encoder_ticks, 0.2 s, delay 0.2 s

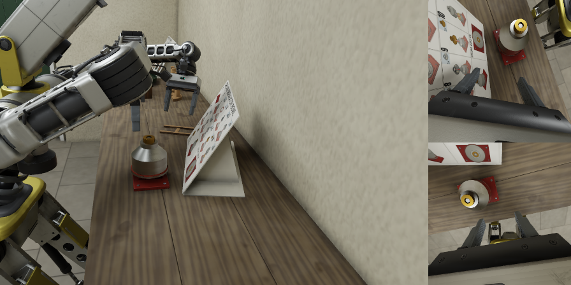R joints 119 3 -85 100 -60 91 88, 282 67 229, 0 0 -100, 19 -98 0, 64. L joints 117 70 -106 95 -52 95 -82, 394 301 190, -16 -45 -88, -94 35 -1, 83. Torso joints 322. Base. Camera 423 -793 561, 8 91 -41, 100 -6 6
3407,2086,1082,3191,1367,3082,3048,64,3382,2840,842,3127,1461,3134,1114,83,322,0,0,2048

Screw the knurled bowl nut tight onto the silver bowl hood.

done
